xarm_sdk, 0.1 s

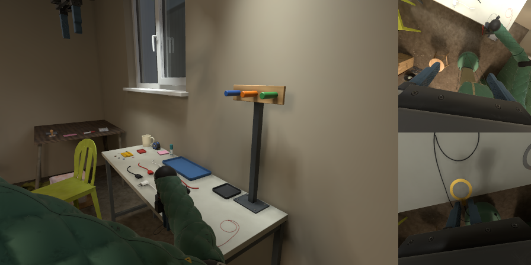R 704 5 8, 0 -1 -100, -16 -99 1, 18. L 502 209 724, 0 0 -100, 0 -100 0, 110. Camera 251 -611 570, 70 68 -23, 70 -72 0
right.set_servo_cartesian([704.0, 5.0, 8.3, 179.6, 0.0, -9.2])
right.set_gripper_position(141)
left.set_servo_cartesian([502.0, 209.3, 723.7, 180.0, 0.1, 0.1])
left.set_gripper_position(850)

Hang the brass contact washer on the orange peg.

right.set_servo_cartesian([704.2, 4.9, 8.5, 179.6, -0.1, -9.2])
right.set_gripper_position(7)
left.set_servo_cartesian([502.3, 209.5, 723.5, 180.0, 0.0, 0.1])
